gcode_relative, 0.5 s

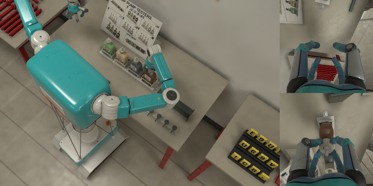R 457 -193 163, 0 1 -100, -70 71 1, 29, tips 0 -21 122, 21 0 122, 0 22 123, -22 0 122. L 352 362 277, -1 1 -100, -49 -87 0, 50, tips 0 31 123, 31 0 123, 0 -32 123, -32 0 123. Base. Camera -311 -728 1796, 33 26 -91, 69 -72 4

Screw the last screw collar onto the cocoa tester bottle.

T1 G91 G1 X-0.6 Y0.1 Z0.0 A0.3 B0.5 C-62.9 S14.7
